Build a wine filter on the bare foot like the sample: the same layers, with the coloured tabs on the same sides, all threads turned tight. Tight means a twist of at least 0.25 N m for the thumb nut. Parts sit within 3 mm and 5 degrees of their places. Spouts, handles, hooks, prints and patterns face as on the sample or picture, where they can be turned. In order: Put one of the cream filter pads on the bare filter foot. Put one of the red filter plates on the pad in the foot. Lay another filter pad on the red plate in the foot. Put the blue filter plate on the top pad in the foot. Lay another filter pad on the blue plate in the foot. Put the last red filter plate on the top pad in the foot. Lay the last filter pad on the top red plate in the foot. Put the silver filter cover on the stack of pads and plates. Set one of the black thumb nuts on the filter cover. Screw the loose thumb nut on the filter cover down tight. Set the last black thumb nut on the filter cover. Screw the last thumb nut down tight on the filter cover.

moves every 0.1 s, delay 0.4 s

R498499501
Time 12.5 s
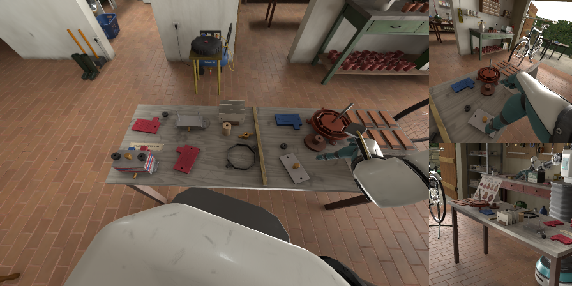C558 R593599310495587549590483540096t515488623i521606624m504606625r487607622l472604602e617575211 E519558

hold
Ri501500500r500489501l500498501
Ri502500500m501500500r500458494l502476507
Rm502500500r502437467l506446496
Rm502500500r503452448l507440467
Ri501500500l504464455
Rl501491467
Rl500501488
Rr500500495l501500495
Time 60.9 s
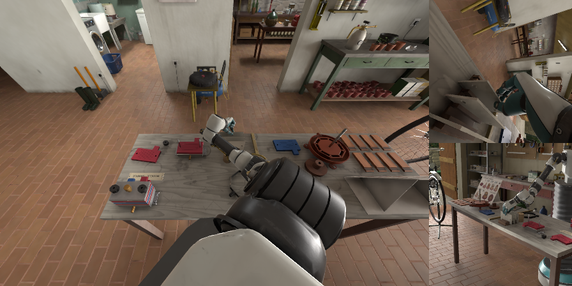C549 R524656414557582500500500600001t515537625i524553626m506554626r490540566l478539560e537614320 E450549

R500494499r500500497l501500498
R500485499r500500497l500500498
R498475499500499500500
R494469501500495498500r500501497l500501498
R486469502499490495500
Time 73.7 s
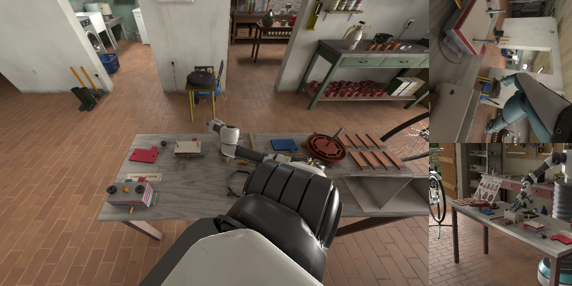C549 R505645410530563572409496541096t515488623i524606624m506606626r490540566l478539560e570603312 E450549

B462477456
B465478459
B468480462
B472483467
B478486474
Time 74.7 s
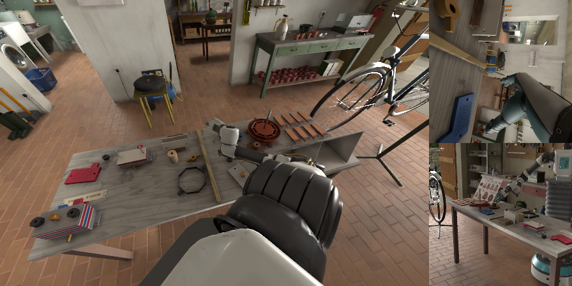C549 R504644410529563572409495541096t515488623i524606624m506606626r490540566l478539560e568603312 E450549

hold
hold
hold
hold
hold
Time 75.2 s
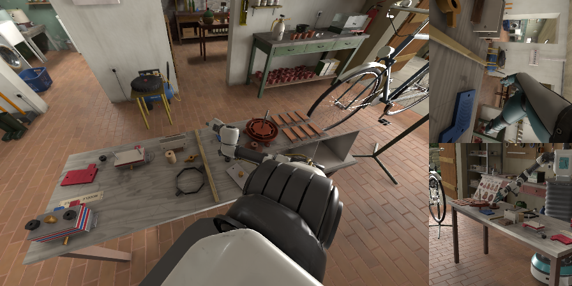C549 R504645410529563572409495541096t515488623i524606624m506606626r490540566l478539560e570603312 E450549

hold
R503502505500505503500
R507506512499512507500
R511513519497519513500
R512516522494522518500
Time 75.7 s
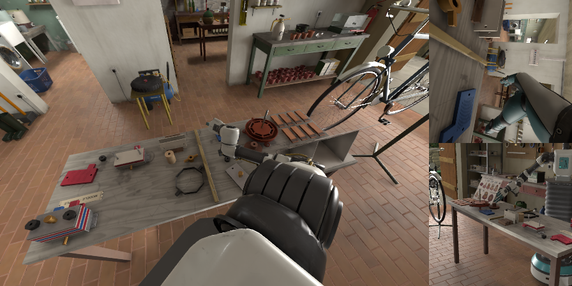C549 R504645410529563572409495541096t515488623i524606624m506606626r490540566l478539560e569602312 E450549

R514519522491523521500
R514519522488522521500
R515520521485520521500
R516520521482518521500
R518519521479516521500
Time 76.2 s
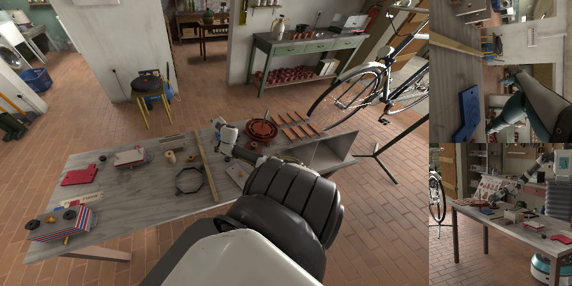C549 R509650417533572561424483562096t515488623i524606624m506606626r490540566l478539560e563607312 E450549

R516518521478514519500
R513516517479513517500
R509515512481511515500
R505511506485508511500
R502508503489506508500
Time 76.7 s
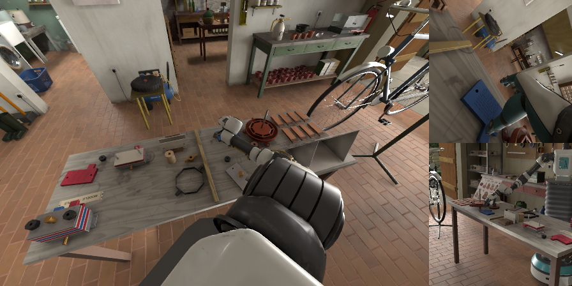C549 R516662426519594528453483587096t515488623i524606624m506606626r490540566l478539560e555607319 E450549

R500504500494504505500
hold
R500498498500500500500
hold
hold
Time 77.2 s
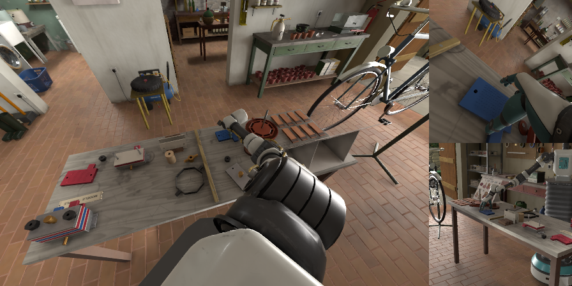C549 R519669430501600501469499595096t515488623i524606624m506606626r490540566l478539560e545603329 E450549

R500499499
R500501498
R500503498
R500504498
R500504498
R500504498
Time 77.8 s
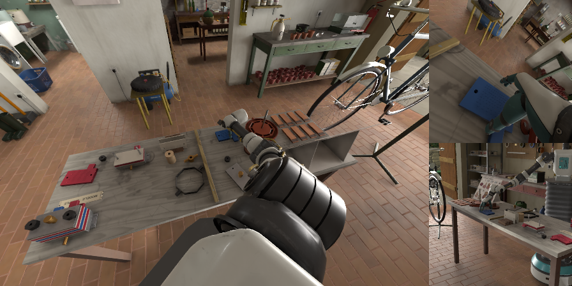C549 R519669430500600500469500595096t515488623i524606624m506606626r490540566l478539560e544603329 E450549

R500504498t500503501i500497501m500496500
R500504498
R499504498t500509501i500493501m500496500
Rt500507501m500496500
R500501499t500505500i500495500m500496500
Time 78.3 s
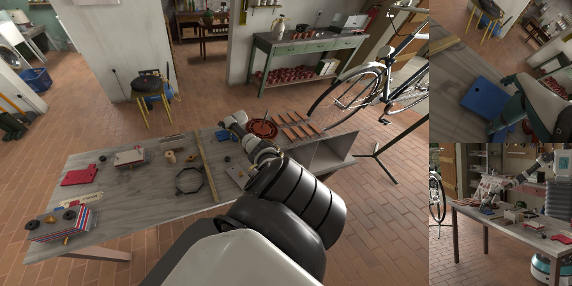C549 R519672429500600500469500595096t515488623i524606624m506606626r490540566l478539560e542603329 E450549

Rt500504500i500496500m500496500
R500500498t500504500i500496500m500496500
Rt500499500i500496500m500496500
R499499498t500499500i500501500m500496500
Rm500496500
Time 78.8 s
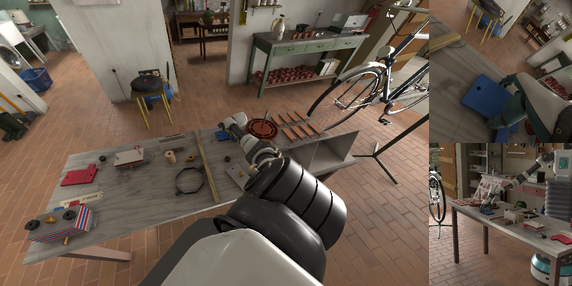C549 R519674430500600500469500595087t515497624i524597626m506600626r490540566l478539560e540604330 E450549

Ri500499500m500501500
Rt501515502i500492501m500495500r500500499l501501499
Rt501529501i499486501m500488499r500500497l501501497
Rt502538498i499482501m500482498
Ri499481500m500482498r500500497l501500497
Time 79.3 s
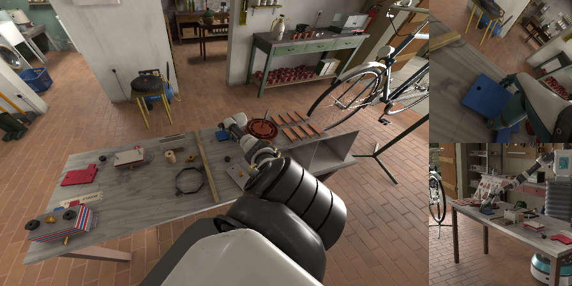C549 R519675430500600500469500595084t515496624i524596625m506595626r490540566l478539560e539604330 E450549

R500498498r500500497
R500498497r500500497l500500498
Rm500482498r500500497l500500498
hold
Rr500501497l500501498
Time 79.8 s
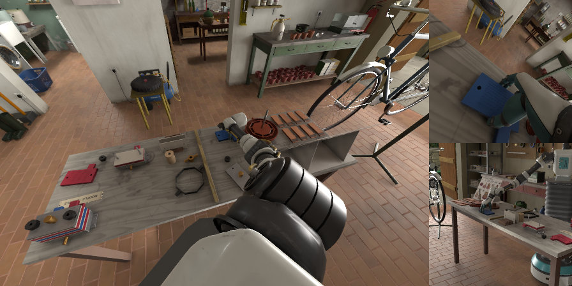C549 R519675430500600500469500595079t515500625i524594626m506594625r490540563l479540556e539604330 E450549

hold
hold
R500497498r500501499l500501499
R500495498
R501487498502500500500
